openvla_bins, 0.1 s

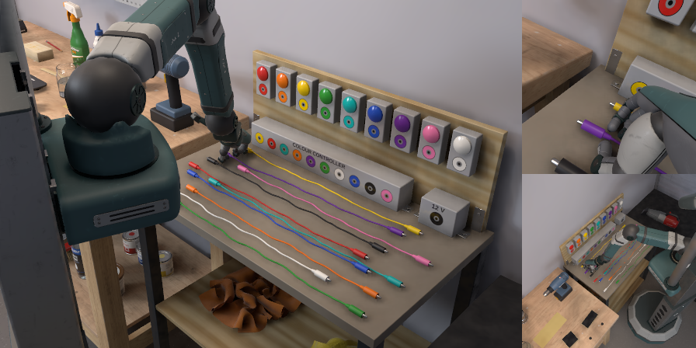R -85 -42 1647, -27 67 69, 68 -37 63, 8, tips 17 31 106, 18 64 108, 6 44 74. Base. Camera 1656, -1 -86 -51

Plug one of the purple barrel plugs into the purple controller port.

128 129 129 128 128 128 21 128 128 128 128 128 128 128 128 128 128 128 128
